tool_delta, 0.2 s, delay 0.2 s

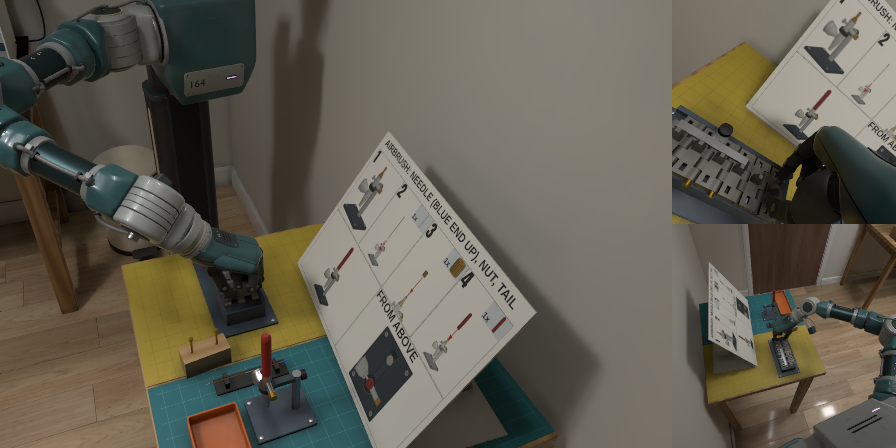R -112 642 644, 6 100 1, 94 -6 34, 9, tips 15 30 125, 15 64 126, 7 43 72, -10 41 64, -21 39 57. Camera 703, 4 61 79, 100 -7 0

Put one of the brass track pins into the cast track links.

R500501482500500500499t500500500i500499500m499500503r500499502l500500502
